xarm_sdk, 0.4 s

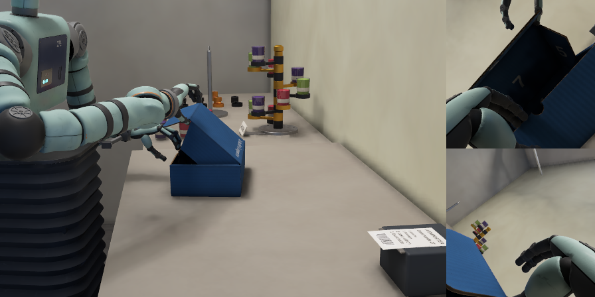R 460 -59 210, 31 70 -65, 26 59 76, 48, tips 13 10 105, 18 71 106, 3 70 105. L 380 69 73, 64 0 -77, -77 0 -64, 36, tips 13 -15 105, 18 -64 106, 4 -64 105. Base. Camera 669 -1426 464, -9 96 -25, 100 9 -2
right.set_servo_cartesian([460.0, -59.0, 209.5, 130.2, -0.1, 155.9])
right.set_gripper_position(511)
right.move_thumb(13.3, 9.6, 105.1)
right.move_index(17.8, 70.8, 105.8)
right.move_middle(3.5, 70.5, 105.3)
left.set_servo_cartesian([379.6, 68.6, 73.4, -140.1, 0.3, -89.9])
left.set_gripper_position(384)
left.move_thumb(12.9, -14.9, 104.5)
left.move_index(18.1, -63.5, 105.7)
left.move_middle(3.6, -64.3, 105.4)
base.move(0.0, 0.0, 0.0)

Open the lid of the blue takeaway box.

right.set_servo_cartesian([460.7, -57.5, 210.1, 130.0, -0.1, 155.8])
right.set_gripper_position(484)
right.move_thumb(14.3, 12.7, 105.1)
right.move_index(17.8, 71.0, 105.8)
left.set_servo_cartesian([379.9, 68.5, 68.6, -141.0, 0.2, -90.1])
left.set_gripper_position(231)
left.move_thumb(12.8, -15.0, 104.5)
left.move_index(18.2, -63.5, 105.8)
left.move_middle(4.4, -53.9, 103.5)
